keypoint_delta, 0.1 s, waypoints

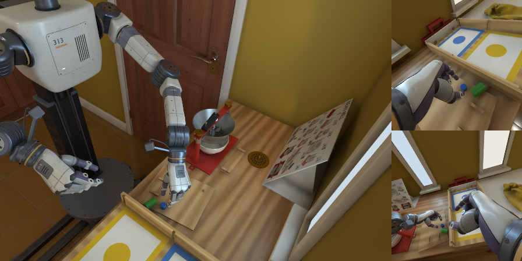R -221 570 410, 65 64 39, 52 0 -86, 18, tips 15 24 124, 15 70 125, 6 43 74, -10 40 66, -22 39 60. L -42 788 481, -31 94 -15, -44 0 90, 19, tips 15 -23 125, 16 -70 125, 7 -44 74, -10 -40 66, -21 -39 59. Base. Camera 1686, 5 69 72, 100 -8 0

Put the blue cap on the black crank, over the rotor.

R500499501498501504503501496t500500500i500499500m500500500r500500500l501501499 L495520500498500504502500496t500501500i500500500m500500500r500500500l500500499 B500500500
